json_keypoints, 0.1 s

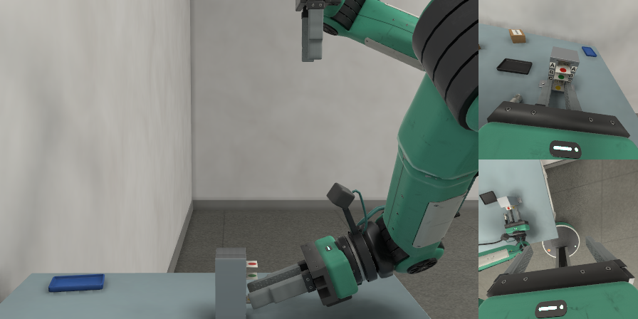R 499 -46 360, 0 0 -100, 0 -100 0, 110. L 584 181 39, 93 4 -36, 4 -100 0, 26. Camera 589 898 315, 3 -99 -14, -100 -3 0
{"right": {"points": [499.5, -45.7, 480.2, 499.2, 19.1, 360.1, 499.2, -110.9, 360.3]}, "left": {"points": [471.8, 176.6, 82.2, 584.8, 158.4, 39.3, 582.8, 204.5, 39.3]}}

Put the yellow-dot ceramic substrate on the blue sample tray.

{"right": {"points": [499.4, -45.9, 480.1, 499.3, 19.0, 360.1, 499.3, -111.0, 360.2]}, "left": {"points": [471.8, 176.5, 81.3, 584.6, 160.5, 38.3, 582.8, 202.1, 38.3]}}
